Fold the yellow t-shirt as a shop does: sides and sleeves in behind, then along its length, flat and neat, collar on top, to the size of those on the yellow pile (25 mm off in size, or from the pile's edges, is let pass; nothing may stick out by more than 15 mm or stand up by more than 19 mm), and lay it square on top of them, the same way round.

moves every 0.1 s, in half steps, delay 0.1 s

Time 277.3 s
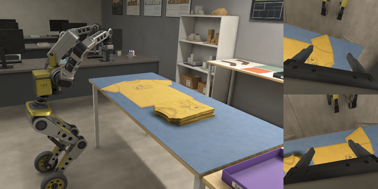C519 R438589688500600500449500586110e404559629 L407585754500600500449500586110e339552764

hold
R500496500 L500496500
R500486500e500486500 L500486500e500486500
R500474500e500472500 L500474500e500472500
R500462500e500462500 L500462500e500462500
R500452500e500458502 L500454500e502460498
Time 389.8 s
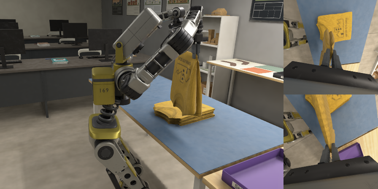C519 R569553543510600502598490518008e538525483 L558553602510599502598490517008e497520644

B483501423
B483501421
B483502419
B483502417
L500500500 B483501416
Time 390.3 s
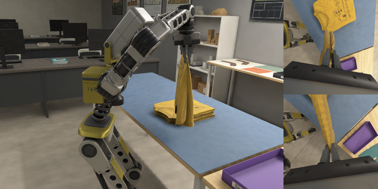C519 R551553512511599499599489487008e505525464 L559553572510599499599490487008e513520631

B482501416
B482501416
B482502417
B483502418
B483501420
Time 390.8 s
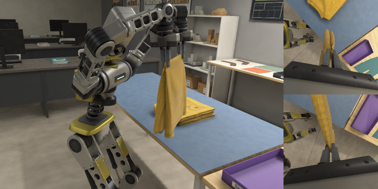C519 R524553487510599496590489457008e464525456 L550553541509599496590490457008e525520612

B484501423
B485501426
L500498502498500500500 B485501428
R502500500 B486501432
B486501436
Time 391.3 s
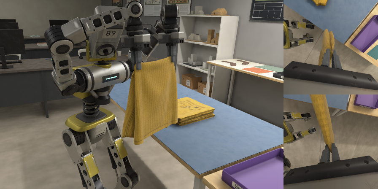C519 R494553473508599493574489433008e428525461 L534553518508599493574489433008e530520592

B487501441
B489500446
B490500451
R502500500 B491500457
L502500502 B492500463
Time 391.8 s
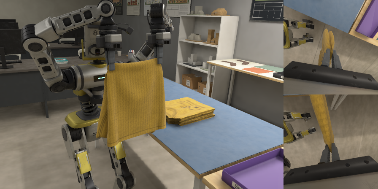C519 R470553468507599492558489419008e402525471 L519553504506599491558489419008e531520577

L502500502 B493500469
B495501475
B496501481
L502500500 B498500488
R502500500 B499499495
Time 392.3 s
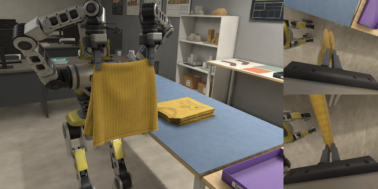C519 R459553468506599491550489414008e390525478 L511553499505599491550489414008e530520569

B496500499
B489500500
R500498504500498500500 B481500500
B472500500
R498498502500500500500 B464500500
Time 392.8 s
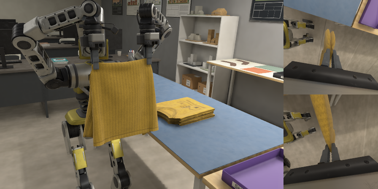C519 R456553473505599491550490414008e387525483 L508553503505599491549489414008e527520572

B456500500
B450500500
B444500500
B439500500
B436500500
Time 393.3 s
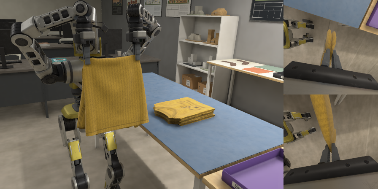C519 R442553496505599491550490414008e374525504 L494553526505599491549489414008e515520594

B433500500
B431500500
B431500500
B432500500
B433500500
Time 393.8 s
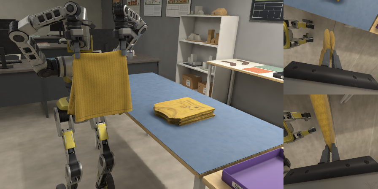C519 R423553529505599491550490414008e356525536 L475553559505599490549489414008e496520626

B435500500
B440500500
B445500500
B451500500
B457500500
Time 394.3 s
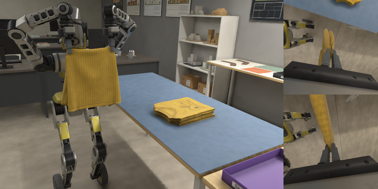C519 R406553557505599491550489414008e338525565 L458553587505599490549489414008e479520655

B464500500
B472500500
B481500500
B490500500
B497500501
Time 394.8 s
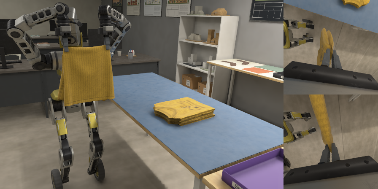C519 R398553571505599491550489414008e329525581 L450553601505599490549489414008e469520671

B500500506
B500500512
B500500519
B500500526
L502500502 B500500533
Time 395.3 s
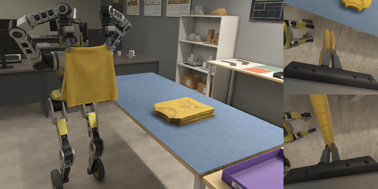C519 R403553572506599491554490416008e332525580 L453553604506599491553489416008e469520675

R502500500 B500500540
L502498502500498500500 B499500546
B499500551
B500500556
B500500561
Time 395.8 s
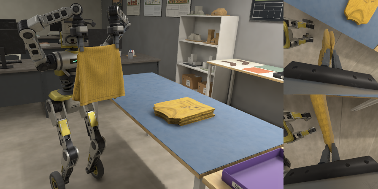C519 R419553579507599492567490426008e347525575 L463553619507599492567489427008e467520690

B500500566
R500498502 L500500502 B500500570
B500500574
B500500577
B500500579
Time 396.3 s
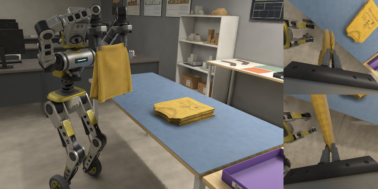C519 R442553594509599495584490447008e372525571 L474553644509599494584489447008e459520713

R500500500 B500500581
B500500583
B500500583
B500500583
B500500583
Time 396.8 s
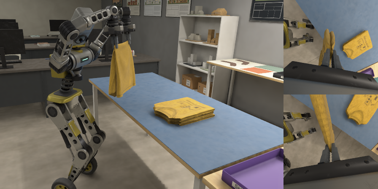C519 R463553618510599497596490475008e403525575 L477553677510599497596489476008e442520737

B500500583
B500500581
B500500579
B500500576
B500500573
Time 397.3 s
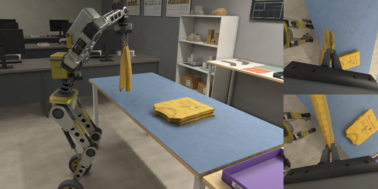C519 R474553648510599501599490506008e431525589 L471553708511599500599489506008e419520755

B500500569
B500500565
B500500560
B500500555
B500500550
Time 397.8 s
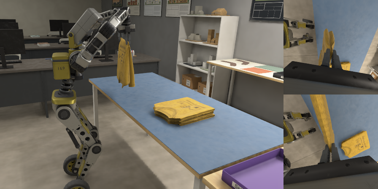C519 R477553674510599503595490530008e450525606 L458553731510599503595489531008e396520764

B500500544
B500500538
L500500498 B500500531
R500500498 B500500525
B500500518
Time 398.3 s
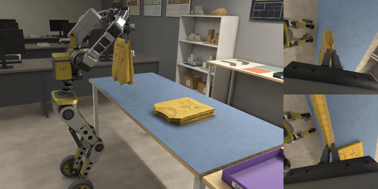C519 R475553689509599505589490544008e460525619 L449553743510599505589489544008e380520766

R500500498 L502500498 B500500511
hold
hold
hold
hold
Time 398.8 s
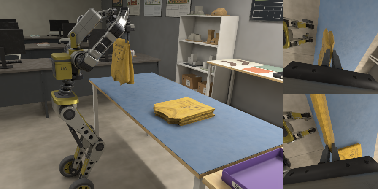C519 R475553691509599505588490546008e462525622 L447553744510599505588489547008e377520766

hold
hold
hold
hold
hold
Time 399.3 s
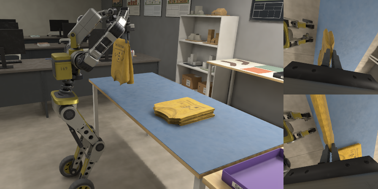C519 R475553691509599505588490546008e462525622 L447553744510599505588489547008e377520766

hold
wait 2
R499506494 L497506492
R498514486498498502500 L494514485500500502500
R496518479 L492518481
R494520477 L492520479498500504500
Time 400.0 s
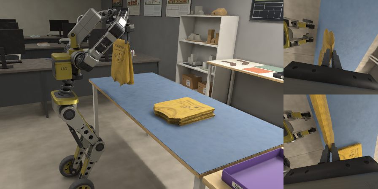C519 R475554690509600504588490547008e462526621 L446554743509599505588490547008e377520766

R492524477500500502500 L492522477
R492526477 L495528475
R495530475498500502500 L495530475500498502500
R497532476498500502500 L495532475
R499536476500500502500 L497536476498500502500
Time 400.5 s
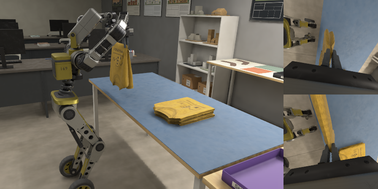C519 R473561684507600504588492547008e464529613 L445561736507600504588492547008e377520766

R499540476500500502500 L499540476
R501546474 L503546474
R505550476e505520468 L505550476
R506550481e503518472 L506552481
R507548489 L507550489
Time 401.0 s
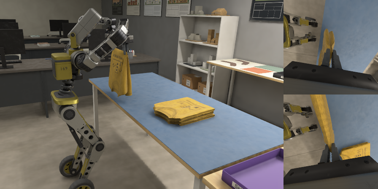C519 R473573677506600503588493547008e466535605 L445573730506600503588493547008e380521766

R524544505500500498500 L524542505500500498500
R542538519502500496500 L542538521502500496500
R553534528503500494500 L553534528503500494500
R555534530505500492500 L555532530503500492500
R553532530505500492500 L553532530505500490500
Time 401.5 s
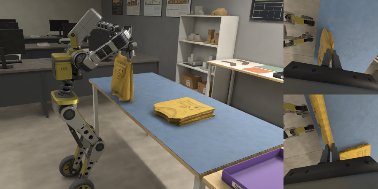C519 R481585679509600504588490547008e470540605 L453585732508600505588490547008e387524766

R553532528505500490500e512508519 L553534528505500490500
R551536528505500488500e510508517 L551536528505500490500
R549540527505500488500e512514515 L549540527505500488500
R548544525505500488500e514518516 L549544527505500488500
R550546525507500489500e515518514 L548544525505500488500
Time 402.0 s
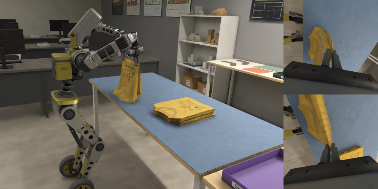C519 R496595687517598509587481546008e474543611 L467595740517598509586481546008e394529767

R548548525507498489500 L546546525507500489500
R544548525505500490500 L546548523505500488500
R544550523505500490500 L544552523505500490500
R544552523505500490500 L544552525505500490500
R542552523505500490500 L542550523505500490500
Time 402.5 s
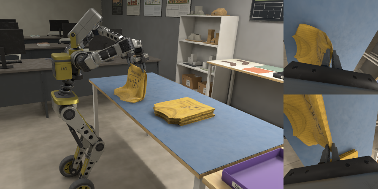C519 R509608694526595514584470545008e478549616 L480608747526595514584470545008e402535767

R542550523505500490500 L542548523505500490500
R542548523505500490500 L542548521505500490500
R542546523505500490500 L540548520505500490500
R540544520507500491500 L540546522503500490500e524540505
R538542520507500491500 L538544522505500490500e521550512
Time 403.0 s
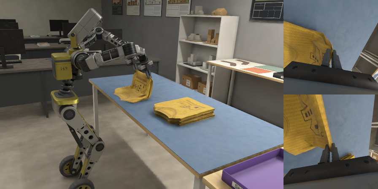C519 R520622700534592518581462544008e482556622 L492622753534592519581461543008e411543765

R538542520505500490500 L538542520505500490500e518556516
R536542520505500490500 L538540518505500490500e519556512
R534540518505500490500 L534538518505500490500e517548506
R533538516505500490500 L532538518505500490500e516544502
R532534518505500492500 L533536516503500490500e514546501
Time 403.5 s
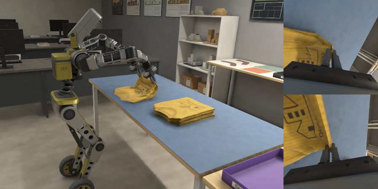C519 R530634705541588522578453541008e484563628 L502634758541588523578453541008e416558768

R530532517503500492500 L531534515503500492500e514542498
R529532515503500492500 L529530515503500494500
R527530513503500494500 L527528515503500494500e513536493
R525528513503500494500 L525528513503500494500e506542499
R523524512503500494500 L523526512503500494500
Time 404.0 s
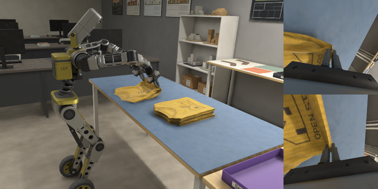C519 R539643710547585525575447540008e485570635 L510643763547585525575447540008e420569767

R521522510502500496500 L521522512503500494500
R519520510502500496500 L519520510502500496500
R515518510502500496500 L515518510502500496500
R513514507 L513516507
R508508503 L508508505
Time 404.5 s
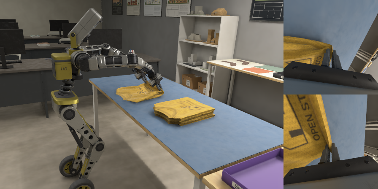C519 R544649713550583526573444539008e485576639 L515649765550583527573444539008e422577765

hold
hold
hold
hold
R502500500500500498517 L500500500500500500517
hold
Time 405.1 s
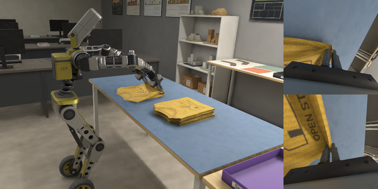C519 R545650713550582527573443539013e485577640 L516650766550582527573443539008e423578764

hold
hold
R498498500500500500520 L498498500500500500520
R494492497 L496494498
R491484493500500500507 L490484495500500500507
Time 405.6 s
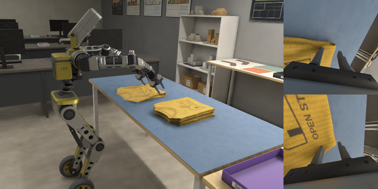C519 R545650713551582527572443539045e485577640 L516650766550582527573443539045e423578764

R483474490 L483472492
R477460490e499462476 L477460490
R473444487e497454472 L473446485
R475448485502502502500e497460472 L475448487502502500500
R483470486502508504500e498476484 L481466488502508502500
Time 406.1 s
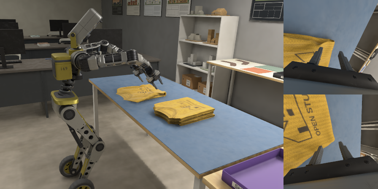C519 R539639710551582527572442539052e485569634 L511639763551582527572443538052e419570768

R487484489501512506500e499488494 L485484490501512506500
R487486489501516508500 L485486488501514508500
R483484486501518508500 L481482486501518508500
R482482484503518508500 L478480484501520508500
R480480482503520508500 L473482485503522508500
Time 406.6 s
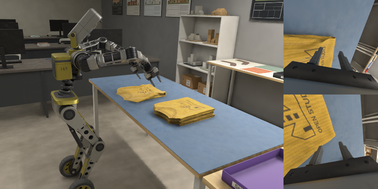C519 R535634706549584522580446527052e484564631 L506634760549584521580447527052e416564772

R476480479503524510500 L474480483503522510500
R474480479503526510503 L472480481503524510500
R474480477503528512500 L468482479505528513500
R472480475503528512500 L466484478505528513500
R469480475503528512500 L464484476503528512500
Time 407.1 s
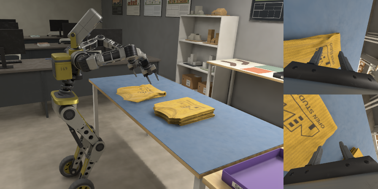C519 R528628701545589513589454505055e483560627 L498629754544589514589455505052e411559775

R469482473502530514500 L462486476502530514500
R467482472504532515500 L462488476504532515500
R467484472504532515500 L461492474504532515500e487486507
R465486470502534514500 L459496473504532515500e489488505
R465488470502534514500 L459500473504534515500e489492505
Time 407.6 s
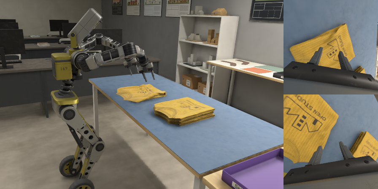C519 R519623693535593505591467477055e482556623 L487625747535593505591467477052e407556778

R465490470504532515500 L459502473502534514500
R465492470504532515500 L459504473502532514500
R465492472504532515500 L459506473504532515500
R465494472502532514500e494492479 L459510473505532513500
R465498472502532514500e492490479 L459514473505530513500
